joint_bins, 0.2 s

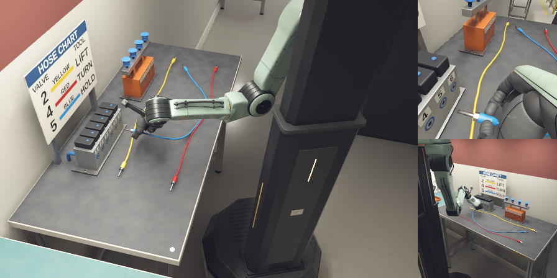R joints -102 15 89 -39 -100 130, 118 543 57, 8 48 -87, 90 -42 -14, 0, tips 22 41 129, 25 67 131, 8 54 76, -13 51 67. Torso joints 744. Base. Camera -889 510 976, 71 -16 -69, -18 -98 5

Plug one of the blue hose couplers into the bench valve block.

133 133 119 129 134 127 0 128 124 131 127 132 131 128 129 127 128 129 127 128 128 128 128
